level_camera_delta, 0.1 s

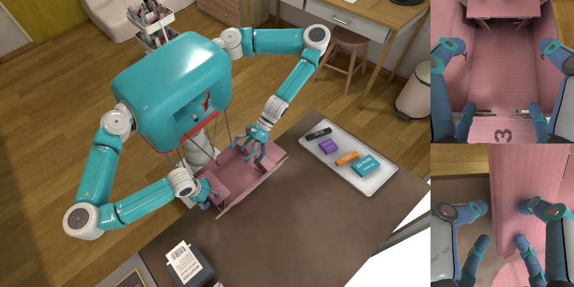R -156 897 374, 23 96 19, 97 -20 -12, 46, tips 0 -31 123, 31 0 124, 0 29 123, -30 0 123. L -9 865 519, -59 62 -52, -80 -54 27, 101, tips 0 57 123, 57 0 123, 0 -57 123, -57 0 123. Base. Camera 1739, -12 82 55, 99 14 0

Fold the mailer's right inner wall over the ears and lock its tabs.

R499501502504499496512t500492500i511500500m500506500r492500500 L500503500500500500484t500489500i483500500m500517500r516500500 B500500500
